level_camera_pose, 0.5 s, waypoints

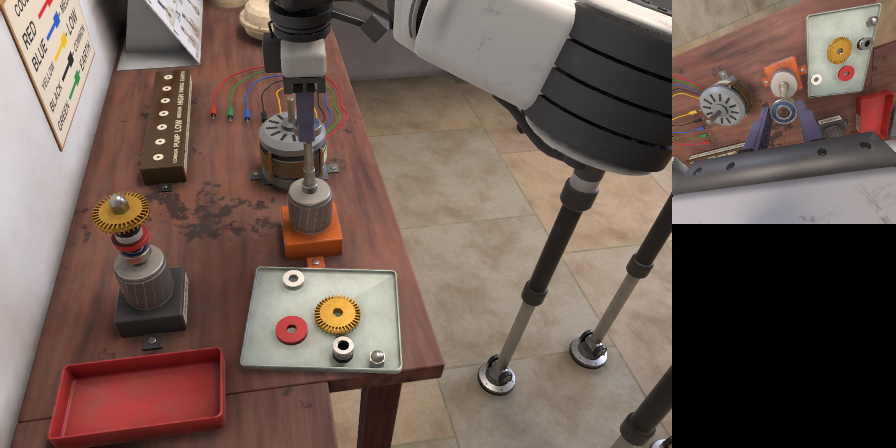R -35 396 592, 0 100 0, 7 0 -100, 35. Camera 609, 1 70 72, 100 -1 0
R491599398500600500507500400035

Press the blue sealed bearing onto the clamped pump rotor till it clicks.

R491609398501600500507500400000
